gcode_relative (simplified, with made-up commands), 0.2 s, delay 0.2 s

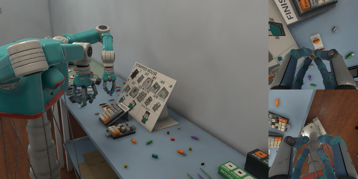R 336 -185 262, 1 -1 -100, -97 -24 -1, 29, tips 0 -21 123, 22 0 123, 0 21 123, -21 0 123. L 342 254 130, 1 -1 -100, -48 -88 0, 12, tips 0 12 123, 13 0 123, 0 -13 123, -12 0 123. Base. Camera 660 -1132 702, -11 92 -37, 99 12 1

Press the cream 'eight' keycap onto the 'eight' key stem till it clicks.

T2 G91 G1 X20.2 Y-42.3 Z3.3 A0.2 B0.2 C-4.4 S0.0
